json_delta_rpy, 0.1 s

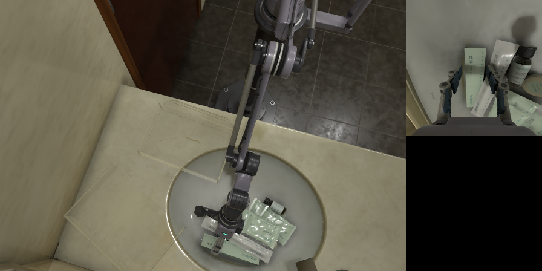R 732 -4 699, 51 -6 -86, -86 3 -51, 54. Camera 695 -62 1712, -27 -8 -96, -27 96 0

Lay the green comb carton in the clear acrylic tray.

{"arm": {"position": {"x": 1.4, "y": 0.2, "z": -2.3}}}
